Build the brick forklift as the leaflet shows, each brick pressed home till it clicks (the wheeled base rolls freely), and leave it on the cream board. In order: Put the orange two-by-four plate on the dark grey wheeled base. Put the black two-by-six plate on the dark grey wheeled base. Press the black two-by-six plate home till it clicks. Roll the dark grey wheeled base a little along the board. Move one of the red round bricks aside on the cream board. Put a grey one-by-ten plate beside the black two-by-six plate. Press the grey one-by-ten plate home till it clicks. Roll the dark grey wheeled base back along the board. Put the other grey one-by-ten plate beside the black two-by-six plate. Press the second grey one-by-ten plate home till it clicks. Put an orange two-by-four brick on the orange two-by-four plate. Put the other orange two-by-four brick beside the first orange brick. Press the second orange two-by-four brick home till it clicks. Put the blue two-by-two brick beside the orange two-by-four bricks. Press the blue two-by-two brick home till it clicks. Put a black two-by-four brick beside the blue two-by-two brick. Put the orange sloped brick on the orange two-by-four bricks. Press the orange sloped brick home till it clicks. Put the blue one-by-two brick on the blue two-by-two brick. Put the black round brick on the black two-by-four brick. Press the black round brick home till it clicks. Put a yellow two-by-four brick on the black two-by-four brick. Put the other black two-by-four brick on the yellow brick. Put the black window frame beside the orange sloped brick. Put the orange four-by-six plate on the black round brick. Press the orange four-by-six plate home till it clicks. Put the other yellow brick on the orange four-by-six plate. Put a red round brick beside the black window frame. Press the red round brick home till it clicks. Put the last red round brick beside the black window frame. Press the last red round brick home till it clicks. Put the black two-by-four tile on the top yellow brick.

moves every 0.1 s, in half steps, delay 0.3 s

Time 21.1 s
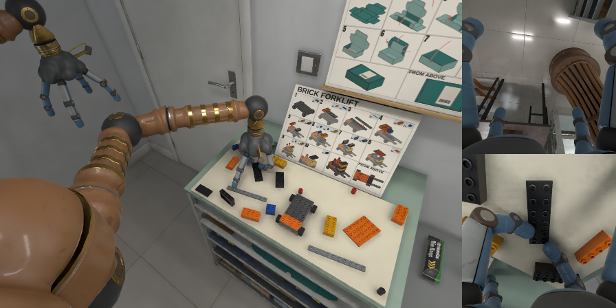C546 R511684408500600500424500565025t500477663i635500666m500522663r364500666e412604377 L364606421500600500596500528196t500610679i610500679m500390679r390500679e298555341

R499452498
R499434498
R499424498e499474504
R499422496e501472504
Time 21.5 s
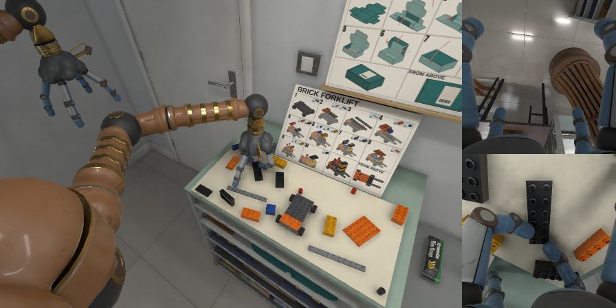C546 R511681408500600500424500565025t500477663i633500668m500522663r368500669e412601377 L364606421500600500596500528196t500610679i610500679m500390679r390500679e298555341

R506442487498504499500
R517464476500508500500
R534484456500518500500i499500501
R546494434499526502500
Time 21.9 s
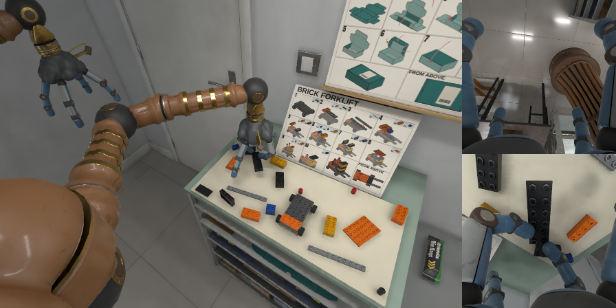C546 R511665408500600501424500566025t500477663i633500668m500522663r368500669e411594378 L364606421500600500596500528196t500610679i610500679m500390679r390500679e298555341

R560498416499534502500
R569498406500538500500
R573498400500542500500
R573498400500542500500e571508508
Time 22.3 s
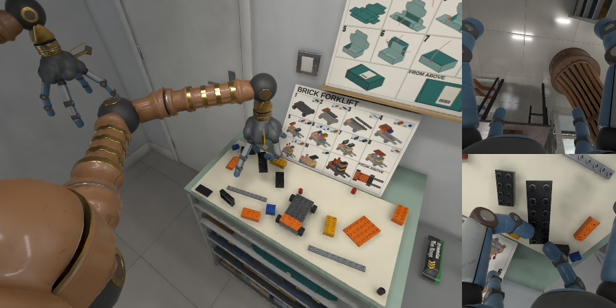C546 R519662397499600500436499577025t500477663i632500668m500522663r368500669e419592380 L364606421500600500596500528196t500610679i610500679m500390679r390500679e298555341

R570498402498540499500e576510505
R566498409498538499500e574506503
R556498423500532500500e566504501
R543502438500524500500
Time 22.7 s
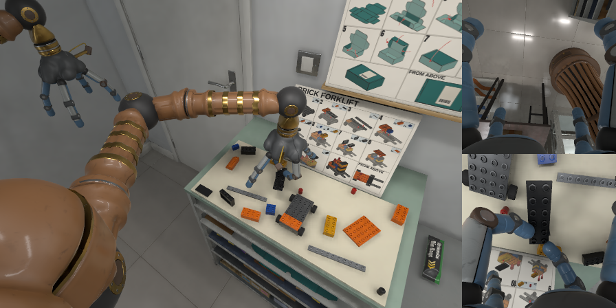C546 R536662375499600501463499593025t500477663i632500669m500522663r368500669e435593382 L364605421500600500596500528196t500610679i610500679m500390679r390500679e298555341

R524516461499514498500
R509530482499506498500
R500532494
R499524498
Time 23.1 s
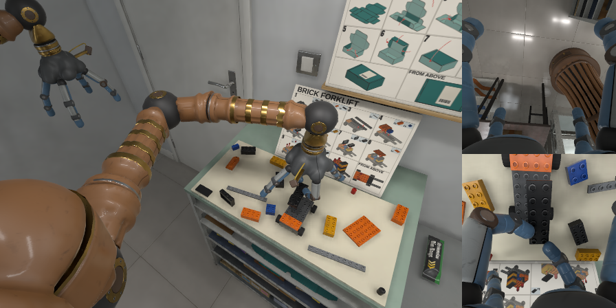C546 R547663360499600501485499599025t500477663i632500669m500522663r368500669e447593382 L364605421500600500596500528196t500610679i610500679m500390679r390500679e298555341

hold
R499500498
R499498498
hold
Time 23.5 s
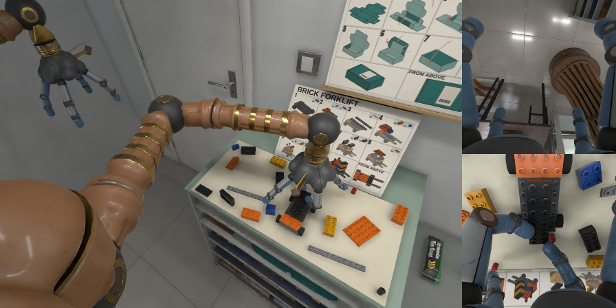C546 R548670359500600500486500599025t500477663i632500669m500522663r368500669e447596381 L364606421500600500596500528196t500610679i610500679m500390679r390500679e298555341

hold
hold
R499508498499500502500
R498518499499498504500
R498514499499498504500
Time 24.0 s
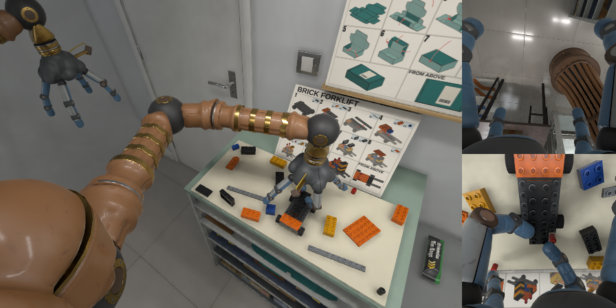C546 R548670359500600500486500599025t500477663i632500669m500522663r368500669e447597381 L364606421500600500596500528196t500610679i610500679m500390679r390500679e298555341

R499508498
R499504496
R499504496
hold
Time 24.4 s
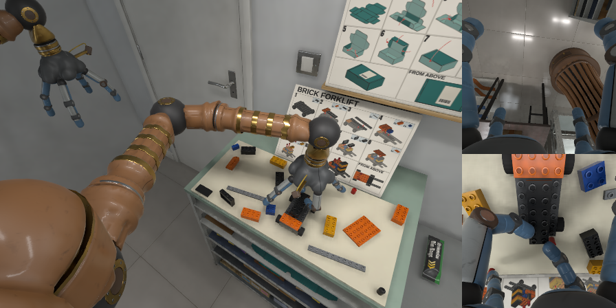C546 R548673359497600500485500599025t500477663i632500669m500522663r368500669e448598381 L364606421500600500596500528196t500610679i610500679m500390679r390500679e298555341

hold
hold
R498500499
R498504499498500499500
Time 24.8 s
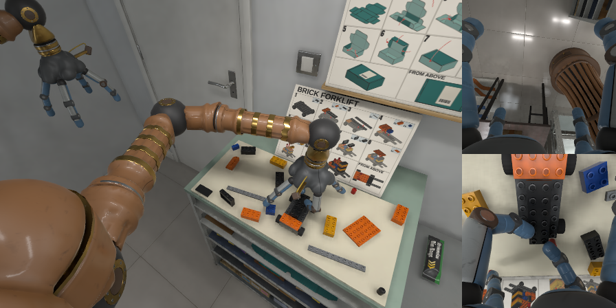C546 R548674359498600500485500599025t500477663i632500669m500522663r368500669e448598381 L364606421500600500596500528196t500610679i610500679m500390679r390500679e298555341

R499504498
R499502498
R499502498
R499504496
hold
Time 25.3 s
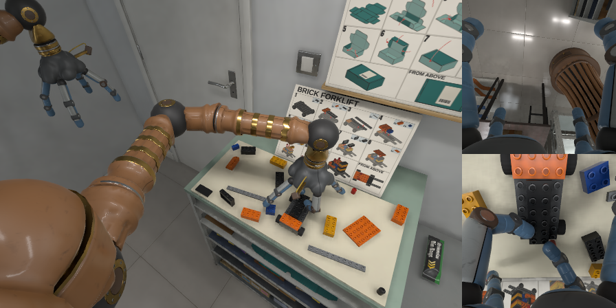C546 R548675359498600499485501599025t500477663i632500669m500522663r368500669e448599381 L364606421500600500596500528196t500610679i610500679m500390679r390500679e298555341

hold
hold
hold
R499500498
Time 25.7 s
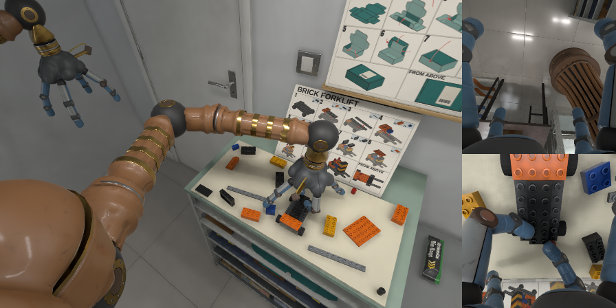C546 R548676359498600499485501599025t500477663i632500669m500522663r368500669e448599381 L364605421500600500596500528196t500610679i610500679m500390679r390500679e298555341

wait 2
R499498498
Rt500502499m500498499r497500498
Rt500500499m500499500r499500500
Rt500499500m500501500
Rt500498500m500502500
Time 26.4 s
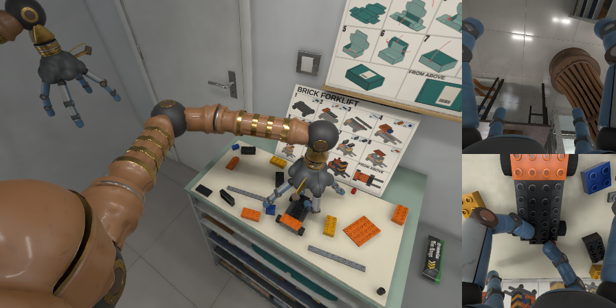C546 R548676359498600499485501599025t500477663i632500669m500522663r368500669e448599381 L364606421500600500596500528196t500610679i610500679m500390679r390500679e298555341

hold
Ri503500498r498500499
Ri508500494r492500494
Ri510500492r490500492
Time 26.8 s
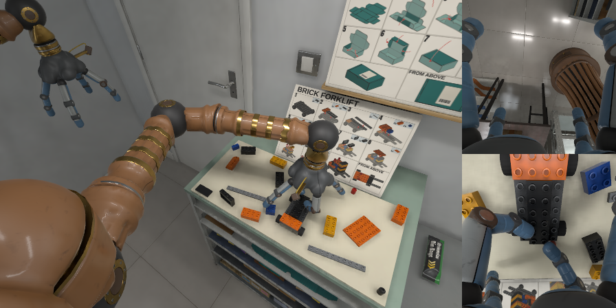C546 R548676359498600499485501599029t500475663i632500669m500524663r367500668e448599381 L364606421500600500596500528196t500610679i610500679m500390679r390500679e298555341

Ri510500492r491500493
R499492498r494500495
R499482498500502500500i504500497r497500497
R497478495500510500500t500505500i502500498m500495500r498500498
R495480490500522500500
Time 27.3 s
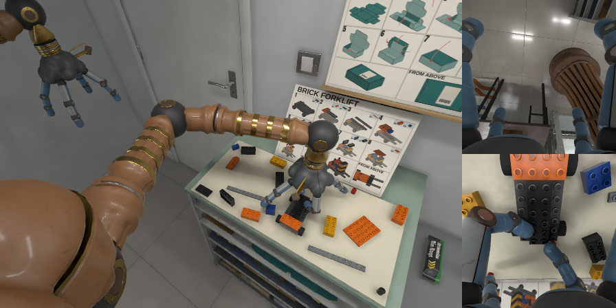C546 R548676359498600499485501599029t500475663i643500660m500524663r357500660e448599381 L364606421500600500596500528196t500610679i610500679m500390679r390500679e298555341

R489484486500536500500t500505500m500495500e491494502
R486490483501548498500t500505500m500495500e487500500
R487494482501556498500t500502499i502500498m500497498r498500498
R485498479501558498500t500502500i504500497m500498500r497500497
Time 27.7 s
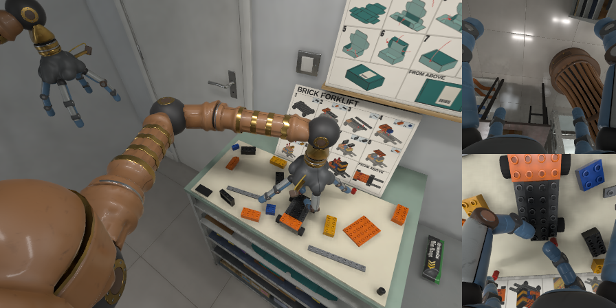C546 R547672358498600499497501600021t500480663i643500660m500520663r357500660e447597381 L364606421500600500596500528196t500610679i610500679m500390679r390500679e298555341

R487500482501554498500t500501499i503500497m500498499
R488502484501546498500t500502499i500500499m500497499r500500499
R491502487501532498500t500501500i501500499m500499500r496500497
R495504490500520500500t500501500i497500502m500498499r498500498
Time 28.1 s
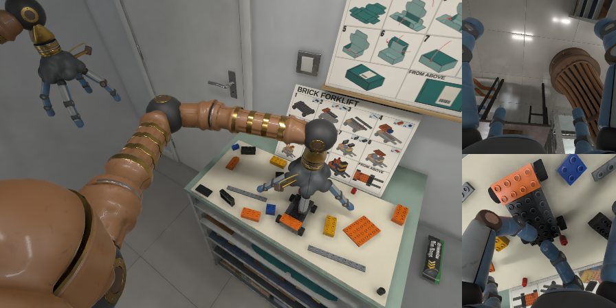C546 R544671354499600500539500592014t500483663i644500660m500517662r358500661e445595382 L364606421500600500596500528196t500610679i610500679m500390679r390500679e298555341

R498504493500510500500t500500501i503500498m500501501r494500494
R499502496500504500500r495500496
Rr497500497
Rr497500497
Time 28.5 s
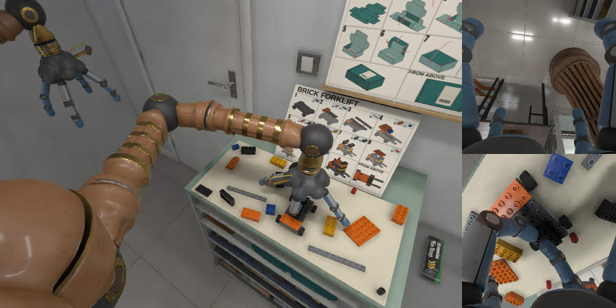C546 R543672352500600500559500581011t500485662i643500660m500515662r359500662e444595382 L364606421500600500596500528196t500610679i610500679m500390679r390500679e298555341

Rr495500496
R498500499r495500496
R498506499
R499510498r496500497
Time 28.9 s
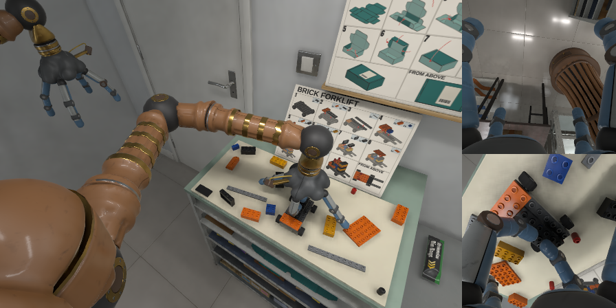C546 R543673352500600500560500580012t500484663i646500657m500516662r360500663e444595382 L364606421500600500596500528196t500610679i610500679m500390679r390500679e298555341

R499510498
R499510498
R499510498
R499514498
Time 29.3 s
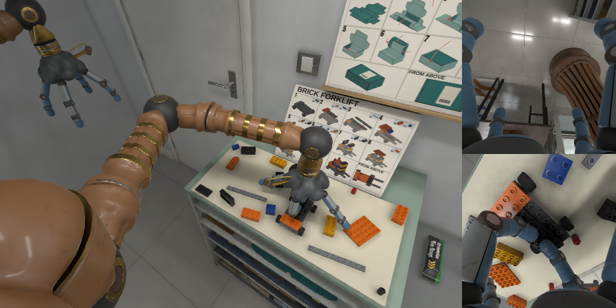C546 R543675352500600500560500580012t500484663i646500657m500516663r354500658e444596381 L364606421500600500596500528196t500610679i610500679m500390679r390500679e298555341

R501518498m500501502
R501522498t500498502m500502502
R499528498t500499502i497500502m500500501r501500501
R497532497i495500504r504500503
